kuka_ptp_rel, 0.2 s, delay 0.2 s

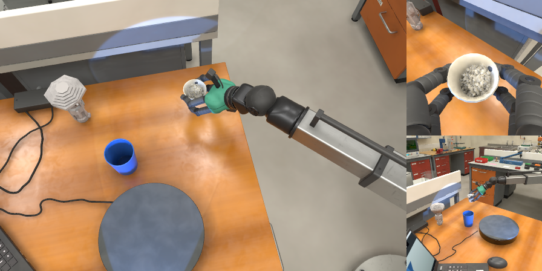R joints 1 168 161 0 -37 90, 1056 -23 91, 80 -2 -60, -2 -100 0, 48, tips 19 -35 146, 18 29 146, -18 26 146, -18 -28 146. Torso joints 664. Camera 738 399 946, 24 -34 -91, -83 -56 -1

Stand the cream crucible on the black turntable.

PTP_REL {A1 -1.78, A2 -5.9, A3 -5.8, A4 -0.06, A5 0.81, A6 -0.08}
GRIP(32.8)
